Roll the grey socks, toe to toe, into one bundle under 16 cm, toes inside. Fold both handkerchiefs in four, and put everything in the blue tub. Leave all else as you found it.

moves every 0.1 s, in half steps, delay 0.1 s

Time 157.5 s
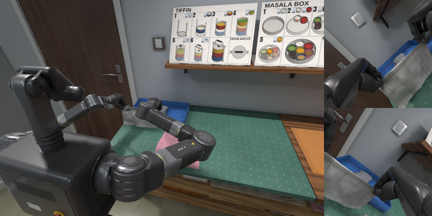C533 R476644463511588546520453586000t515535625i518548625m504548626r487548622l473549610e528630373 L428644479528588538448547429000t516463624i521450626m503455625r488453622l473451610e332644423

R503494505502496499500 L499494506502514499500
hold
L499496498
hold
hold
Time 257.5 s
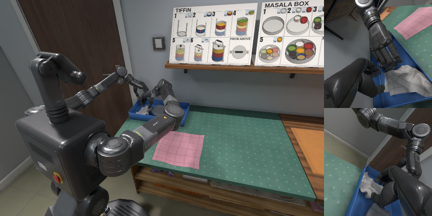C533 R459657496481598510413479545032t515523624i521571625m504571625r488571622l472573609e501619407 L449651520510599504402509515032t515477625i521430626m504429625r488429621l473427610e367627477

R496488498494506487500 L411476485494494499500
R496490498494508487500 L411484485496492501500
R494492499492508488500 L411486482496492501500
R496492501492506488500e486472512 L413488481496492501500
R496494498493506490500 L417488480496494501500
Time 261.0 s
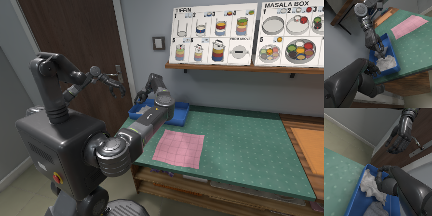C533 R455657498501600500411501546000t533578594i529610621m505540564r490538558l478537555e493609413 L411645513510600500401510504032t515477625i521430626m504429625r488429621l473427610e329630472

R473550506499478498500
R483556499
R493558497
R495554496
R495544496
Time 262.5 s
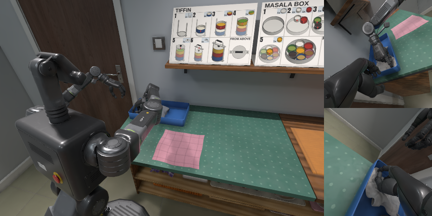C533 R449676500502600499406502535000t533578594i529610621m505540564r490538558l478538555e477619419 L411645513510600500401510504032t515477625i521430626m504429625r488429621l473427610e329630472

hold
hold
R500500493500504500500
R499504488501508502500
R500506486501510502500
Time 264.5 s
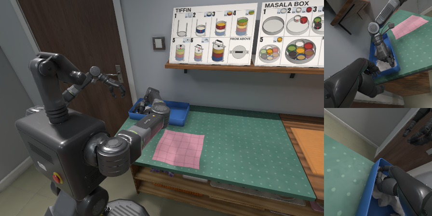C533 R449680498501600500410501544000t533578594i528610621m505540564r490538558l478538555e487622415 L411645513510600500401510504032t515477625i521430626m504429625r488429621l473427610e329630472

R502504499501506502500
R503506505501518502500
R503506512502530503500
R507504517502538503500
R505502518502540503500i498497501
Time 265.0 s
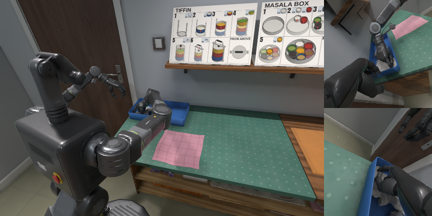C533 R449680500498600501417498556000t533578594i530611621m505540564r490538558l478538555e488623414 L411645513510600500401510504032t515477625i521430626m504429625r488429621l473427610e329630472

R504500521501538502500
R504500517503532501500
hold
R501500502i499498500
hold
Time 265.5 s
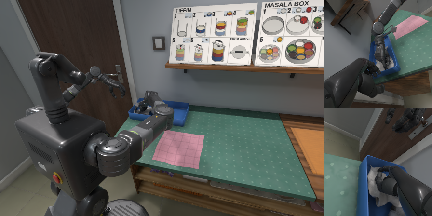C533 R450680504497600503433495574000t533578594i529610622m505540564r490538558l478538555e491623412 L411645513510600500401510504032t515477625i521430626m504429625r488429621l473427610e329630472

hold
R501498497499502498500
R501500504500512500500
R501502512501526502500i499499501
R499502517503534501500
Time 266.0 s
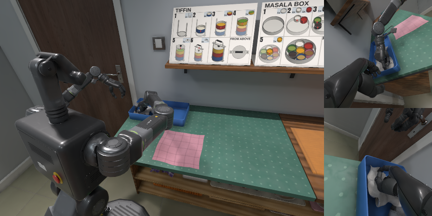C533 R450681504497600503434495575000t533578594i529609621m505540564r490538558l478538555e491622412 L411645513510600500401510504032t515477625i521430626m504429625r488429621l473427610e329630472

R499502517503538501500i499500501
R499500520503538501500
R500500522504538502500
R501498523503536501500i500498500
R504498524503534501500
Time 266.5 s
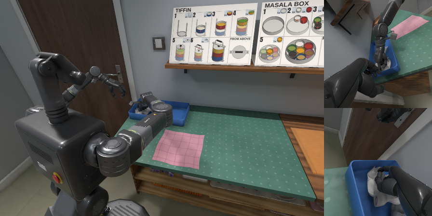C533 R449681510496600507463492592000t533578594i528610622m505540564r490538558l478538555e490620413 L411645513510600500401510504032t515477625i521430626m504429625r488429621l473427610e329630472

R507496522502534499500
R507496522502534499500
R507494514502524499500
Ri500501500
R502496499500504500500
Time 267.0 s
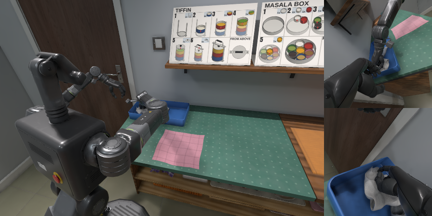C533 R451681516499600509486491599000t533578594i528609621m505540564r490538558l478538555e485617416 L411645513510600500401510504032t515477625i521430626m504429625r488429621l473427610e329630472

hold
R499498496500500500500
hold
hold
hold
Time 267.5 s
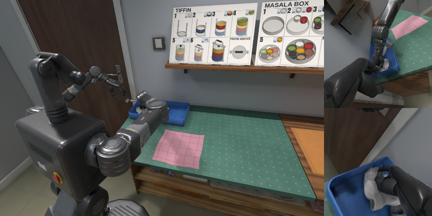C533 R451681515499600509487491599000t533578594i528610621m505540564r490538558l478538555e485617416 L411645513510600500401510504032t515477625i521430626m504429625r488429621l473427610e329630472

R501466497e505498497
R504434495503498501500e518484495
R513408487503494501500
R526408473502488499500
R544420454500480500500
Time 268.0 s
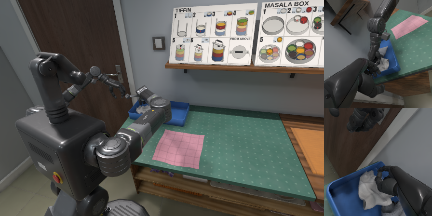C533 R452669514499599510484490598000t533578594i528610621m505540564r490538558l478538555e489614415 L411645513510600500401510504032t515477625i521430626m504429625r488429621l473427610e329630472

R559440437500474500500
R570452428500468500500
R571456426498466501500
R572462431498462501500e562500442
R571472436498460501500e550506448
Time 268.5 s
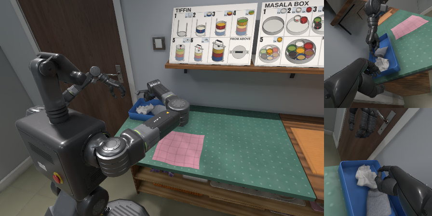C533 R465656501497599510464489593000t533578594i528610621m505540564r490538558l478538555e508609402 L411645513510600500401510504032t515477625i521430626m504429625r488429621l473427610e329630472

R568482443499458503500e538514456
R563490451499460503500
R556494458498464501500
R551496464500468500500
R539496469500474500500
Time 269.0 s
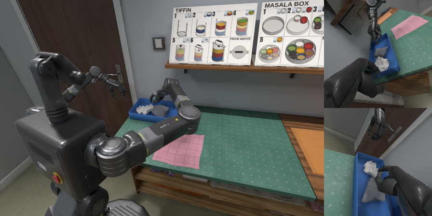C533 R482651488493599508434489575000t533578594i528610621m505540564r490538558l478538555e517611392 L411645513510600500401510504032t515477625i521430626m504429625r488429621l473427610e329630472

R532498476498480501500
R519498485498488501500
hold
hold
hold
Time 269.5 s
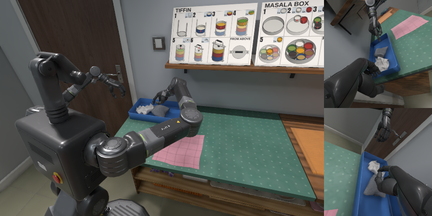C533 R487651484492599507426489566000t533578594i528610621m505540564r490538558l478538555e518613390 L411645513510600500401510504032t515477625i521430626m504429625r488429621l473427610e329630472

hold
hold
Rt499494508i499499501m500499504r500499501
Rt497473524i497498502m500499521r500495511l500498504
Rt490436531i494497502m499526552r498509545l501497525
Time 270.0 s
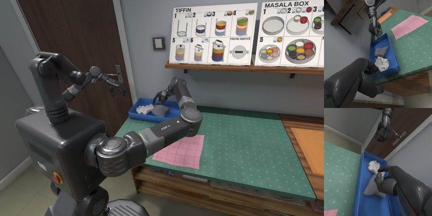C533 R487651484492599507426489567000t533575599i528610622m505539567r491537559l478537555e518613390 L411645513510600500401510504032t515477625i521430626m504429625r488429621l473427610e329630472

Rt487425521i494496502m499559554r497548562l498520549
Rt486440505m499558535r496565548l493560545
Rt490466496m500537509r498559517l493567521
Rm500519500r501529500l497542499
Rr501513498l500513495
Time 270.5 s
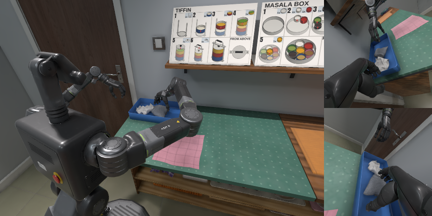C533 R487651484492599507426489567095t516492624i521606624m504598626r487599623l472594607e518613390 L411645513510600500401510504032t515477625i521430626m504429625r488429621l473427610e329630472

Rm500506500l500507496
Rt500499500
B500500501
B500500509
B500501526
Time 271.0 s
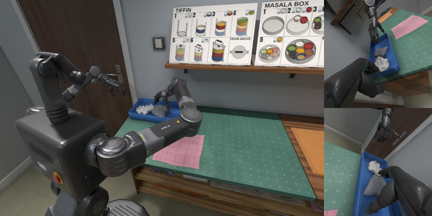C533 R487651484492599507426489566096t515488623i521605624m504606626r488607622l472604602e518613390 L411645513510600500401510504032t515477625i521430626m504429625r488429621l473427610e329630472

Rl500499501 B500502545
B500502556
Rl501500500 B500502561
Rl500501500 B500502556
B501501543
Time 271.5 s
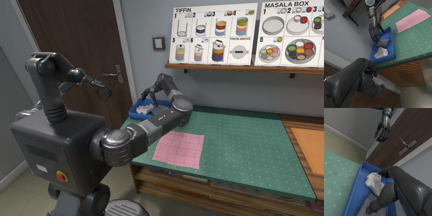C533 R463651498491599505415489552096t515488623i521605624m504606626r488607622l472604603e512613409 L383645514510600501401510486032t515476625i521430626m504429625r488429621l473427610e312630460

B501500524
hold
hold
hold
hold
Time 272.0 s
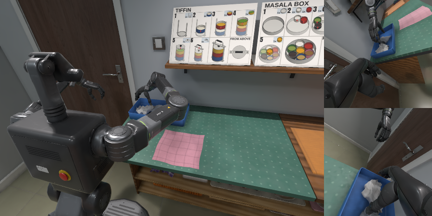C533 R455651502490599505413489547096t515488623i521605624m504606626r488607622l472605602e507613418 L374645513510600502402510480032t515476625i521430626m504429625r488429621l473427610e304630453

hold
hold
hold
R502498499500502500500i500498501m500499500r500499500
R498498504500510500500t500506501i500490501m500494500r500494500l500496503
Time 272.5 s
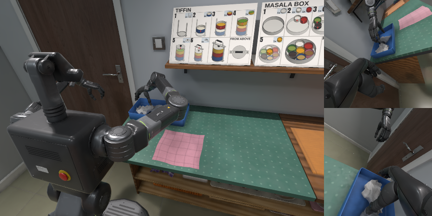C533 R455651502491599505413489547096t515488623i521605624m504606626r488607622l472605602e507613418 L374645513510600502402510480032t515476625i521430626m504429625r488429621l473427610e304630453

R494498509500522500500t500511501i500485501m500488500r500488500l501491505
R491498516500532500500t500512501i500488500m500489500r500489500
R491498518499536498500t500513500i500490500m500489500r500489500l501492504
R490500521499540498500t500512500i500488500m500488500r500489500l500490503
R490500521499540498500t500512500i500488500m500488500r500489500l500490502
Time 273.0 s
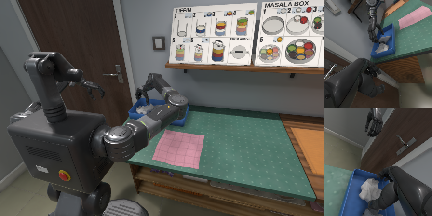C533 R453651506492600506425490565071t515504624i521587626m504591626r488591622l473594608e508612418 L374645512510600502402510480032t515476625i521430626m504429625r488429621l473427610e304630453

R489500519500540500500t500512500i500489500m500488500r500489500l500490501
R489498519500540500500t500511500i500489500m500488500r500488500l500488500e491476508
R490498521499540498500t500510500i500495500m500488500r500488500l500488500e484472513
R491498523499540498500t500508500i500495500m500494500r500495500l500496500e479474516
R490500521497540499500t500502500m500496500r500495500l500496500
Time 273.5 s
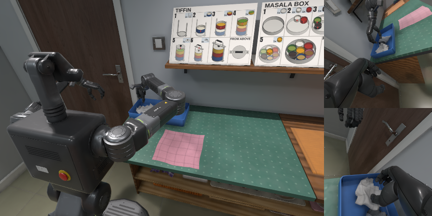C533 R451652512496600507451492587036t515521624i521571626m504572626r488573622l473574609e506607420 L374645513510600502402510480032t515476625i521430626m504429625r488429621l473427610e304630453

R490502521499540498500t500503500
R490500521499542498500t500505499i500496499m500497499
R490502521499542498500t500501500i500500499m500499500
R491504523497542499500i500501500
R491506523497540499500t500499500
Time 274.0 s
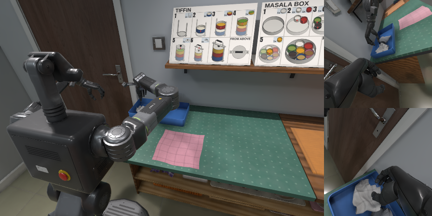C533 R448653517499600506484494598028t515525624i521568625m504569625r488570622l473572609e499603425 L374645513510600502402510480032t515476625i521430626m504429625r488429621l473427610e304630453

R491510523497538499500
R492514524497536499500e448496527
R494522523497534499500
R495526525496528501500
R496528519496522501500
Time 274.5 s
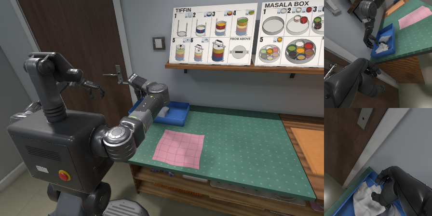C533 R446657524500600503514497599030t515525624i521569625m504569626r488569622l473572609e488602431 L374645513510600502402510480032t515476625i521430626m504429625r488429621l473427610e304630453

R498524516496516501500
R500514507497510499500
hold
hold
R501496497502500499500
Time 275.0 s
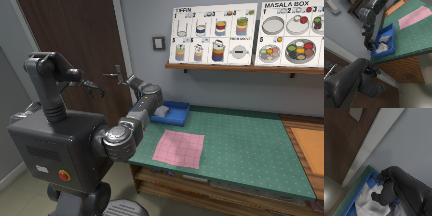C533 R445662527500600500524500597030t515525624i521569625m504569626r488569622l473572609e480605434 L374645513510600502402510480032t515476625i521430626m504429625r488429621l473427610e304630453

hold
hold
R501518497498496501500
R501536497494494502500
R499550496494492502500
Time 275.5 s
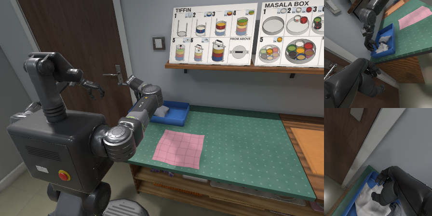C533 R445662527500600500523500597030t515525624i521569625m504569626r488569622l473572609e480606434 L374645513510600502402510480032t515476625i521430626m504429625r488429621l473427610e304630453

R499548496494492502500
R499548496497492502500
R501544497497494502500
R501538497497496502500
R501530497
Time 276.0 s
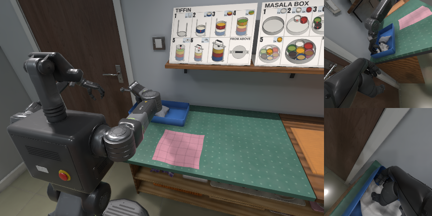C533 R445676526499600494517506598030t515525624i521569625m504569626r488569622l473572609e477613434 L374645513510600502402510480032t515476625i521430626m504429625r488429621l473427610e304630453

R501516497
R501506497
hold
hold
hold
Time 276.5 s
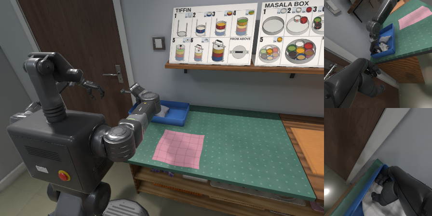C533 R445678526498600494516506598029t515525624i521569625m504569626r488569622l473572609e476616434 L374645512510600502402510480032t515476625i521430626m504429625r488429621l473427610e304630453

Rt500504500i500496500m500494499r500494500l500495500
R500502493
Ri500496500m500495500r500494500l500495500
R501502490t500503500i500496500m500496500r500494500l500495500
Rt500503500m500496500r500494500l500495500
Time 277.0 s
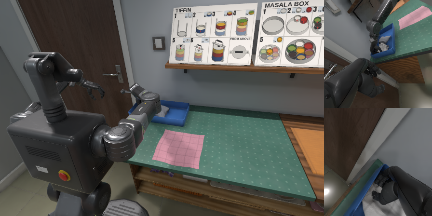C533 R445678526498600494516506598021t515528624i521564625m504563625r488563622l472567609e476616434 L374645513510600502402510480032t515476625i521430626m504429625r488429621l473427610e304630453

R502502492t500504500i500497500m500495500r500494499l500495500
R502502492t500504500i500497500m500495500r500494499l500495500
R502502492t499504500i500497501m500495500r500495500l500495500
R502502492t499504500i500497501m500495500r500496500l500495500
R502502492t500505500i500496500m500495500r500495500l500494500
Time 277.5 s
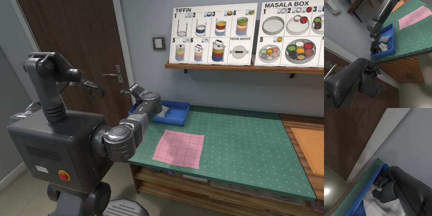C533 R445678525498600494516506598010t515533624i521558625m504557626r488554622l472558609e477615434 L374645512510600502402510480032t515476625i521430626m504429625r488429621l473427610e304630453

R501502490t500505500i500495500m500494500r500495500l500494500e500494500
R502502492t500505500i500495500m500494499r500495500l501494500
Rt500505500i500495500m500494499l501495500
R501500494t500506499i500494499m500495499
Rt500507500i500494499
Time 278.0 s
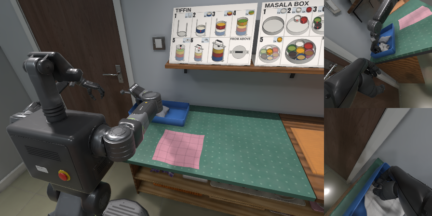C533 R445678524498600494516506598000t515537625i521553626m504549626r488547622l473550610e478614434 L374645512510600502402510480032t515476625i521430626m504429625r488429621l473427610e304630453

Rt500507498i500496499m500498499
Rt501515495i499492497m500496498
Rt502523491i498487495m501493497
Rt503525490i498486494m501492496
R502500496
